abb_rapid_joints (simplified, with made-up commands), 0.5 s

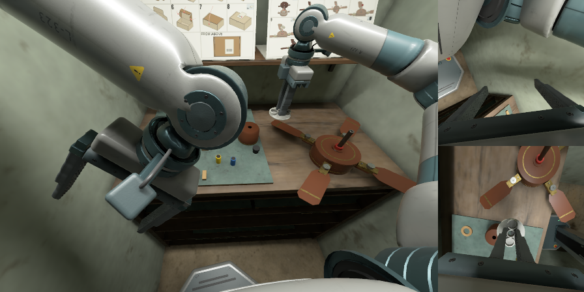R joints 100 54 -84 103 -81 102 148, 583 -342 219, 1 0 -100, -99 14 -1, 22. L joints 130 4 -96 136 -40 101 -79, 276 147 290, 2 71 -70, 30 67 68, 128. Torso joints 715. Base. Camera 134 -18 560, 67 -13 -73, -19 -98 0
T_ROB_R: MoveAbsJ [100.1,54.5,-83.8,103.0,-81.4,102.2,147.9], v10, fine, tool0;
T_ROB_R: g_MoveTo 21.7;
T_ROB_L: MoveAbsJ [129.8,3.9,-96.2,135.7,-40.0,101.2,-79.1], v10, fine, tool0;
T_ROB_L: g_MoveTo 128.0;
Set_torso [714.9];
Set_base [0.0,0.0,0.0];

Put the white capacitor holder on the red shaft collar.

T_ROB_R: MoveAbsJ [101.3,72.6,-81.2,105.4,-81.6,108.1,133.2], v300, fine, tool0;
T_ROB_R: g_MoveTo 0.0;
T_ROB_L: MoveAbsJ [129.8,4.0,-96.2,135.8,-40.1,101.3,-79.1], v10, fine, tool0;
Set_base [-0.1,0.1,0.0];
